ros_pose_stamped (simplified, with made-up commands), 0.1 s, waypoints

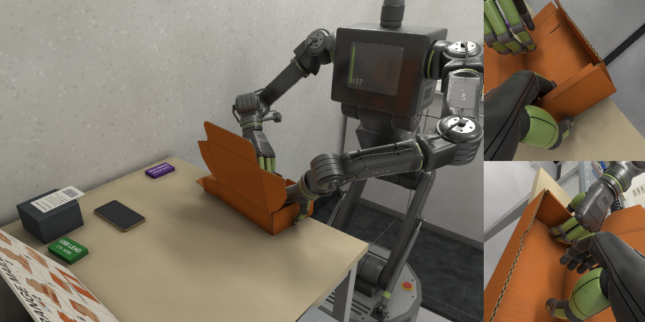R 488 -126 876, 27 0 -96, 30 95 8, 52, tips 15 14 125, 21 81 126, 4 80 126, -12 81 122, -27 83 109. L 521 23 817, 0 1 -100, 13 99 1, 7, tips 17 -44 120, 21 -67 124, 4 -66 124, -12 -66 120, -27 -70 109. Base. Camera 1205 485 1402, -65 -61 -44, -68 73 -2
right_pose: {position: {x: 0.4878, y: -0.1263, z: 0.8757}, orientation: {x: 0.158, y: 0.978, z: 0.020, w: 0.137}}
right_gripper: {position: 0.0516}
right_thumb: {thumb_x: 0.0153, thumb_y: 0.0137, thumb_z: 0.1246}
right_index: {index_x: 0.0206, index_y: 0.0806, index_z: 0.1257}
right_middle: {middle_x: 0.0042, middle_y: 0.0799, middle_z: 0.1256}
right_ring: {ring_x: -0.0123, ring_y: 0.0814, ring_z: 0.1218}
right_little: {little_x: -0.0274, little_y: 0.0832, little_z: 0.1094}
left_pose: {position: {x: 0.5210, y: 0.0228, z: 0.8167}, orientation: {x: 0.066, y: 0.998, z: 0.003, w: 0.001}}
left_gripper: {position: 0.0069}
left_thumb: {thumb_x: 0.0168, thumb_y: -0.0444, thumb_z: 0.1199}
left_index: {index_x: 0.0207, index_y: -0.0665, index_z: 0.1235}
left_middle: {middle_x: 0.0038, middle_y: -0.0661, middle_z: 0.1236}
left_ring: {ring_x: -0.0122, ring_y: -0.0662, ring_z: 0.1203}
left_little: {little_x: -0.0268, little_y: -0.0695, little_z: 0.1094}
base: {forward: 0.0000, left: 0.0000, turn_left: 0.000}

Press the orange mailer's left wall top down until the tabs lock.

right_pose: {position: {x: 0.4754, y: -0.1215, z: 0.8967}, orientation: {x: 0.232, y: 0.966, z: 0.038, w: 0.106}}
right_gripper: {position: 0.0518}
right_thumb: {thumb_x: 0.0153, thumb_y: 0.0135, thumb_z: 0.1246}
right_index: {index_x: 0.0210, index_y: 0.0810, index_z: 0.1260}
right_middle: {middle_x: 0.0043, middle_y: 0.0803, middle_z: 0.1258}
right_ring: {ring_x: -0.0123, ring_y: 0.0812, ring_z: 0.1218}
left_pose: {position: {x: 0.5209, y: 0.0224, z: 0.8165}, orientation: {x: 0.060, y: 0.998, z: -0.002, w: 0.002}}
left_gripper: {position: 0.0000}
left_thumb: {thumb_x: 0.0173, thumb_y: -0.0478, thumb_z: 0.1186}
left_index: {index_x: 0.0206, index_y: -0.0662, index_z: 0.1232}
left_middle: {middle_x: 0.0038, middle_y: -0.0626, middle_z: 0.1226}
left_ring: {ring_x: -0.0120, ring_y: -0.0659, ring_z: 0.1204}
left_little: {little_x: -0.0269, little_y: -0.0700, little_z: 0.1094}
base: {forward: -0.0003, left: 0.0000, turn_left: 0.000}
